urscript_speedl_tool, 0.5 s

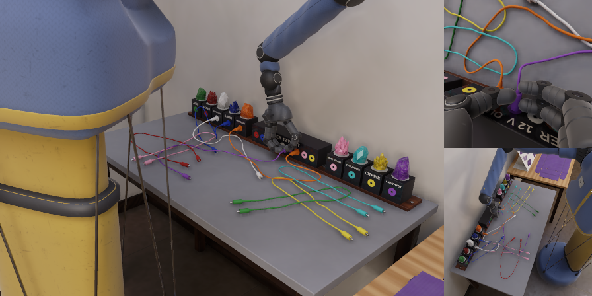R 244 681 1510, 23 93 -29, -70 36 61, 2, tips 0 -14 159, 15 9 160, -15 12 160. Base. Camera 723, 1 41 91, 100 -2 0

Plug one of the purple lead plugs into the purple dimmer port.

speedl(in_tool([0.004, 0.001, 0.000, 0.00, 0.00, 0.00]), a=5)
rq_move(225)
set_thumb([0.000, -0.060, 0.034])
set_index([0.000, 0.060, 0.024])
set_middle([0.000, 0.056, 0.023])
set_base([0.000, 0.000, 0.000])
